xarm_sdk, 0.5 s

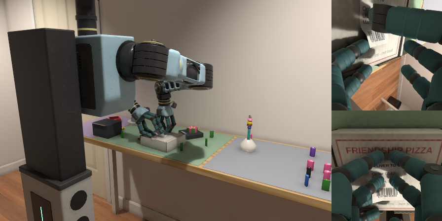R 492 3 867, 6 0 -100, -8 -100 -1, 6, tips 18 -11 131, 19 11 131, -19 11 131, -19 -11 131. L 422 19 885, 10 -75 -65, 3 -65 76, 41, tips 19 28 131, 19 -29 132, -19 -28 131, -19 28 131. Base. Camera -495 -672 1245, 81 55 -22, 56 -83 -1
right.set_servo_cartesian([492.0, 3.5, 866.5, -179.7, -3.4, -4.5])
right.set_gripper_position(43)
right.move_thumb(18.5, -11.0, 131.1)
right.move_index(18.6, 10.9, 131.3)
right.move_middle(-18.6, 11.1, 130.6)
right.move_ring(-18.6, -11.5, 130.7)
left.set_servo_cartesian([421.8, 18.9, 884.7, 130.6, -2.3, 5.5])
left.set_gripper_position(312)
left.move_thumb(18.7, 28.0, 131.0)
left.move_index(18.6, -29.2, 131.7)
left.move_middle(-18.6, -28.2, 131.3)
left.move_ring(-18.6, 28.2, 131.1)
base.move(0.0, 0.0, 0.0)

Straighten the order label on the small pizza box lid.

right.set_servo_cartesian([491.8, 3.2, 859.3, -179.8, -4.0, -4.4])
right.move_thumb(18.5, -11.2, 131.5)
right.move_index(18.6, 11.2, 131.4)
right.move_middle(-18.6, 11.1, 131.6)
right.move_ring(-18.6, -10.4, 130.9)
left.set_servo_cartesian([419.0, 22.6, 886.3, 130.7, -2.2, 5.6])
left.set_gripper_position(304)
left.move_thumb(18.7, 28.0, 130.9)
left.move_index(18.6, -27.8, 130.3)
left.move_middle(-18.6, -28.3, 131.2)
left.move_ring(-18.6, 28.3, 131.1)
